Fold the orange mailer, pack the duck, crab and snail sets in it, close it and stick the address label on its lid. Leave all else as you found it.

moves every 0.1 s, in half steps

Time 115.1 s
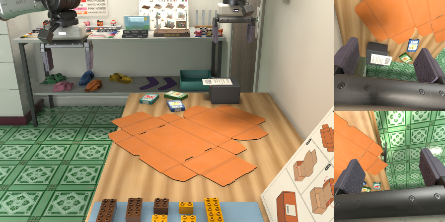C523 R436560469500600500400500498094e369521515 L550554520500600500400500498094e574509598

R500500500500500500460 L500500500500500500460
R477506510500496500460 L467510494500496500460
R441516525500490500460 L416526483500490500460
R411524536500488500500 L378538476500488500500
R405524541500486500460 L369540474500486500500
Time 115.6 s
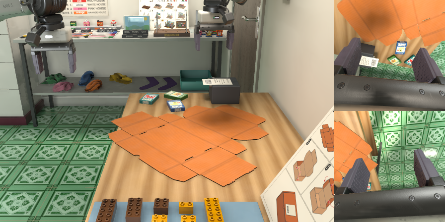C523 R423564475500600500400500491071e358523519 L532560516500600500400500491083e568518591

R412524542500486500460 L372536474500486500460
R413524540502486501460 L372536474499486502460e429570438
R410524538502486501460 L372538474499486502460e427560441
R412524539500486500460 L375538473500486500460
R435518530500490500460 L404528482500490500460
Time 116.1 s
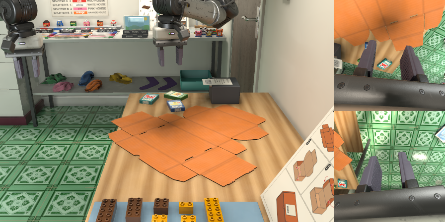C523 R400570486500600499402500478026e335524531 L498570509500600500402500478038e548537575

R467510515 L454512493499496502460
R500502503501498498500 L498500499500500500466
L508498499500500500500
R498500499
hold
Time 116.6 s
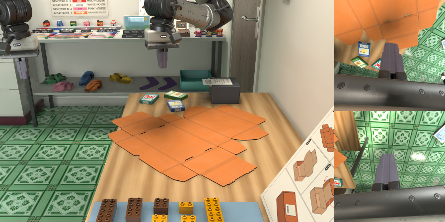C523 R398571486500600500403500477000e331524533 L496570509500600500403500477000e543540573

hold
hold
hold
hold
B500500501
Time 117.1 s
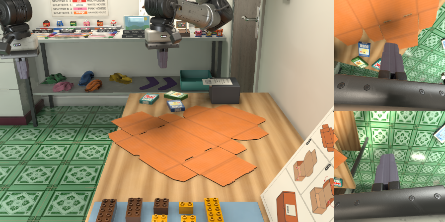C523 R398571486500600500403500477000e331524533 L496570509500600500403500477000e544540574

B502500505
B504500511
B506500517
B508499523
B510499528
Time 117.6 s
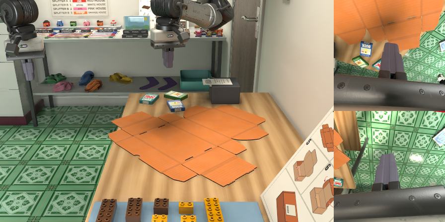C523 R405571482500600500404500472000e334524526 L501570510500600500404500472000e545540576

B512499533
B515499538
B517498543
B520497548
B522496553
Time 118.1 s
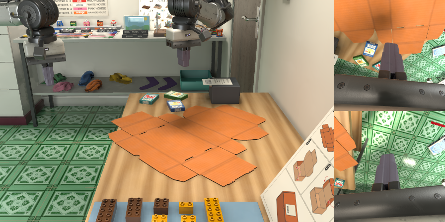C523 R423571470500600500410500457000e346524504 L513570513500600500410500457000e547540585

B525494557
B528492561
B531490565
B533488569
B535485573
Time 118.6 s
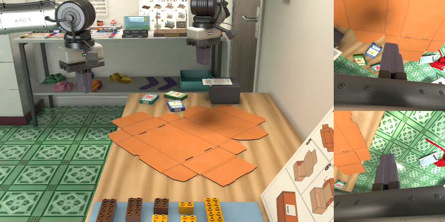C523 R451571454500600500422500437000e368524470 L529570517500600500422500437000e544540595

B537481575
B539478578
B540475580
B540471583
B539467585
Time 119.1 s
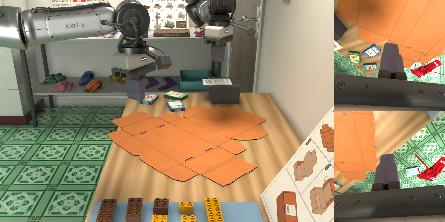C523 R485571440500600500444500417000e400524431 L540570523500600500444500417000e533540602

B539463586
B538460587
B536457588
B532455587
B529453587
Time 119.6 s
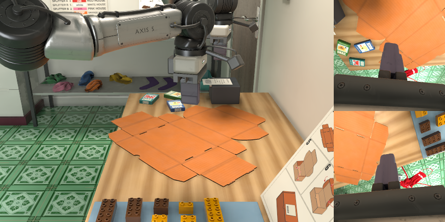C523 R513570432500600500471500404000e439524398 L542570528500600500471500404000e510540602

B526451588
B523450587
B519451586
B515451585
B512452583
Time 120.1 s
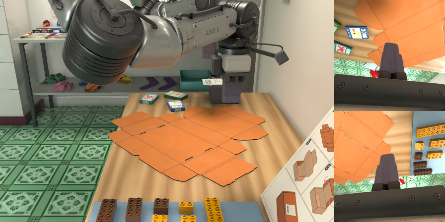C523 R537571434500600500506500400000e477524377 L532570534500600500505500400000e480540594

B508454580
B505456578
B502459575
B500461573
B498465569
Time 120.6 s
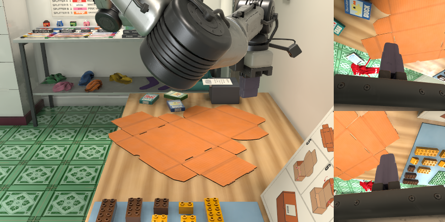C523 R548571443500600500533500406000e507524371 L515570538500600500533500406000e449540580

B496469565
B495472560
B495475557
B494478552
B494481548
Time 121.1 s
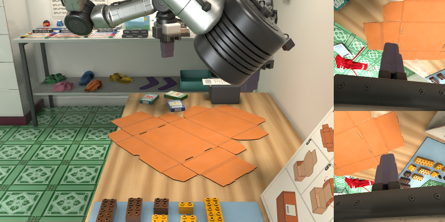C523 R550570455500600500552500415000e526524376 L498570540500600500552500415000e423540566

B494483543
B495486538
B495489533
B496491527
B497493522
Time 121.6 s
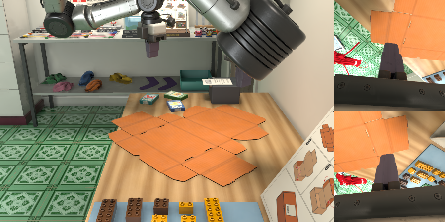C523 R548571463500600500563500422000e536524382 L486570541500600500563500422000e408540557

B497495517
B498497511
hold
hold
hold
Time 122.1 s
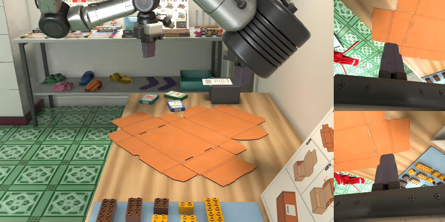C523 R548570465500600500565500424000e538524383 L484570541500600500565500424000e404540554

hold
hold
hold
R500502500 L500502500
R500510500e500510500 L500510500e500510500
R500526500e500526500 L500526500e500526500
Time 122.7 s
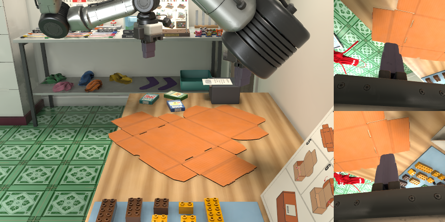C523 R548571465500600500565500424000e538525383 L484571541500600500565500424000e404540554

R500540500e500540500 L500540500e500540500
R498550499e497546500 L498550499e498544499
R500552500e497546500 L500552500e497544497
R500546500e500542500 L500546500e498542499
R500544500e500542500 L500544500e500542500
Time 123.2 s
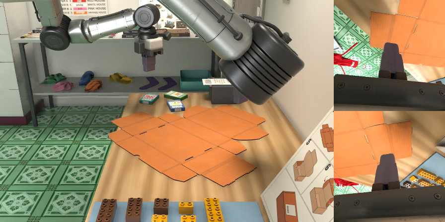C523 R548583465500600500565500424000e537536384 L484583541500600500565500424000e404551554

R500540500e500542500 L500540500e500542500
R500540500e500542500 L500540500e500542500
R502540501e500542500 L500542500e500542500
R502540501e502542501 L500542500e500542500
R500532500e503538500 L500532500e503540503
